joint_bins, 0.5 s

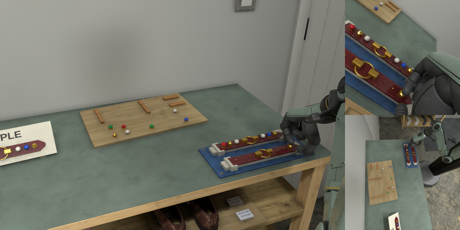R joints 62 1 131 25 -100 -31, 355 -311 876, 2 -1 -100, 94 -35 2, 7, tips 22 37 129, 24 74 128, 8 52 90, -13 49 80. Torso joints 599. Base. Camera -10 431 1393, 68 -56 -48, -64 -77 -1

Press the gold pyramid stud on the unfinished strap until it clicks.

128 136 137 130 113 135 19 128 128 128 128 127 127 128 128 128 128 128 128 128 128 128 128
